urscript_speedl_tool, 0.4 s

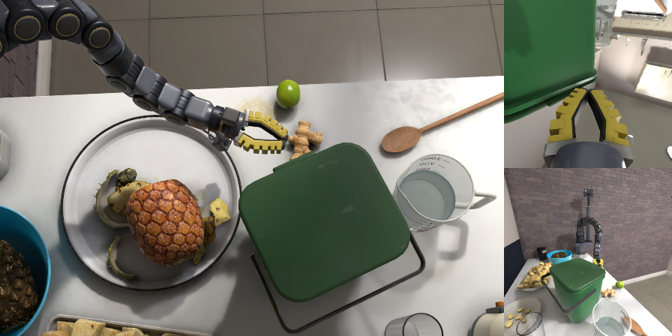R 44 958 334, 94 0 -33, 33 -1 94, 0. Camera 1138, 0 96 28, 100 0 0

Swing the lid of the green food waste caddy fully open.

speedl(in_tool([-0.006, -0.027, 0.027, 0.00, 0.00, 0.00]), a=5)
rq_move(254)
